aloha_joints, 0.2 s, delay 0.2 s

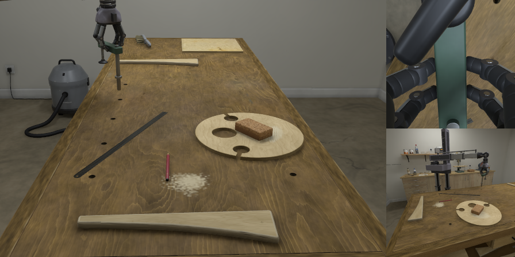R joints -93 166 168 3 -89 13, -11 815 205, -5 1 -100, 17 99 0, 24, tips 18 -20 146, 18 21 146, -18 22 146, -18 -20 146. Torso joints 971. Camera 1294 -128 559, -62 67 -41, 73 68 1
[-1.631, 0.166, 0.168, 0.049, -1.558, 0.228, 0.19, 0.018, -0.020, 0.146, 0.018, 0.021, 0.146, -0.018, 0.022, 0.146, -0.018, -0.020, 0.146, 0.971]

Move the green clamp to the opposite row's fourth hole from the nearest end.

[-1.630, 0.166, 0.167, 0.049, -1.557, 0.227, 0.08, 0.018, 0.009, 0.130, 0.018, -0.023, 0.119, -0.018, -0.022, 0.120, -0.018, 0.024, 0.120, 0.959]
